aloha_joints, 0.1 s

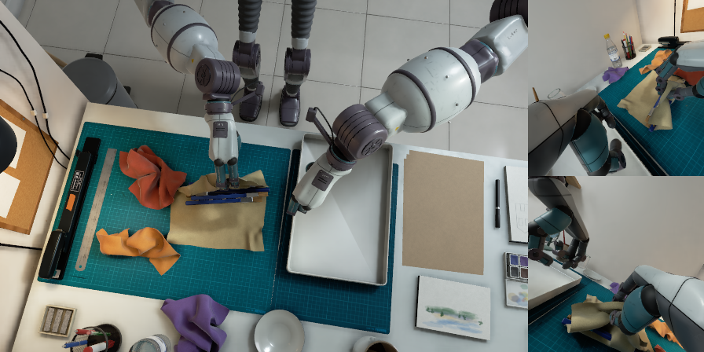R joints 23 23 -37 113 -18 -50 51, 658 -31 92, 48 14 -87, 87 5 49, 0, tips 22 50 151, 30 69 153, 6 70 153. L joints 63 49 -67 105 48 -55 39, 670 144 105, -11 -11 -99, -94 34 7, 13, tips 24 -35 133, 26 -81 135, 9 -54 93. Torso joints 529. Base. Camera 924 78 1038, -29 -3 -96, -14 99 1
[1.097, 0.857, -1.169, 1.836, 0.843, -0.958, 0.685, 0.11, 0.024, -0.035, 0.133, 0.026, -0.081, 0.135, 0.009, -0.054, 0.093, 0.407, 0.400, -0.648, 1.972, -0.321, -0.874, 0.896, 0.00, 0.022, 0.050, 0.151, 0.030, 0.069, 0.153, 0.006, 0.070, 0.153, 0.529, 0.000, 0.000, 0.000]

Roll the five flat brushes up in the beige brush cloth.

[1.108, 0.861, -1.177, 1.818, 0.879, -0.924, 0.604, 0.10, 0.024, -0.035, 0.133, 0.026, -0.081, 0.135, 0.009, -0.054, 0.093, 0.425, 0.398, -0.647, 1.969, -0.304, -0.885, 0.886, 0.00, 0.023, 0.056, 0.149, 0.030, 0.064, 0.152, 0.006, 0.068, 0.153, 0.529, 0.000, 0.000, 0.000]
